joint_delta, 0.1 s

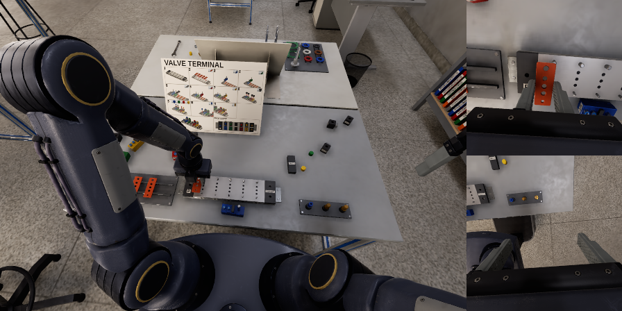R joints 27 -16 7 96 -17 92 -23, 268 -395 396, 0 0 -100, 0 -100 0, 110. L joints -19 33 -14 126 -28 27 33, 355 165 71, 0 1 -100, 0 -100 -1, 29. Torso joints 555. Base. Head 6 57. Camera 42 6 736, 55 5 -84, 10 -100 0

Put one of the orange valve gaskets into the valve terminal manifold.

R500500500500500500500500 L484534501492503479522471 B500500500
